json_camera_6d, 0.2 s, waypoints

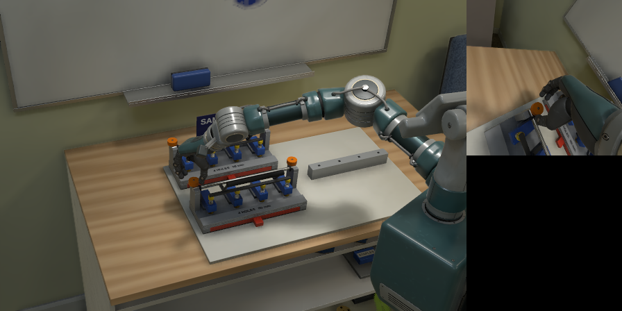R -109 54 1715, -5 80 60, -86 -34 39, 39, tips 12 18 125, 24 73 126, 7 73 125, -10 40 66, -21 39 60. Camera 1197, 4 -80 -60
{"arm": {"position": [-0.109, 0.054, 1.715], "rotation": [-0.517, 0.494, -0.700, -0.855, -0.341, 0.391], "gripper": 0.039, "thumb": [0.012, 0.018, 0.125], "index": [0.024, 0.073, 0.126], "middle": [0.007, 0.073, 0.125], "ring": [-0.010, 0.040, 0.066], "little": [-0.021, 0.039, 0.060]}}

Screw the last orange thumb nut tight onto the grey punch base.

{"arm": {"position": [-0.112, 0.058, 1.710], "rotation": [-0.517, 0.494, -0.699, -0.855, -0.340, 0.392], "gripper": 0.040, "thumb": [0.016, 0.018, 0.125], "index": [0.024, 0.073, 0.125], "middle": [0.006, 0.073, 0.125], "ring": [-0.010, 0.040, 0.066], "little": [-0.021, 0.039, 0.060]}}
